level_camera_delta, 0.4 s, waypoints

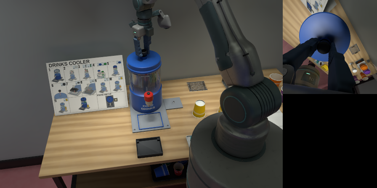R -13 595 1043, 0 100 1, 76 0 65, 34. Base. Camera 936, -4 64 77, 100 6 0

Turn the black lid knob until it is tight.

R500499499499500500512 B500500500
